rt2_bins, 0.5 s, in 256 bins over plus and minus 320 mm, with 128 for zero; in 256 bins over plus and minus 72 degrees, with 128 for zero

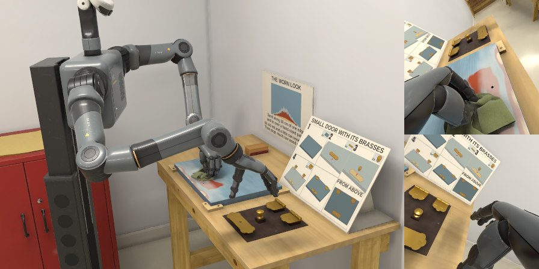R 586 -427 195, 0 0 -100, 97 23 0, 96, tips 17 -13 122, 29 106 123, 6 107 125, -18 107 121. L 446 51 45, -4 -6 -100, -69 72 -1, 0, tips 16 -44 120, 25 -59 125, 6 -57 124, -13 -50 121. Camera 498 -1640 803, -4 94 -33, 100 2 -5

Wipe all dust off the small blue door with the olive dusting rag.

0 127 127 128 128 128 128 0 128 128 128 128 128 128 128 128 128 128 128 128 104 179 128 128 128 128 255 128 128 128 128 128 128 128 128 128 128 128 128
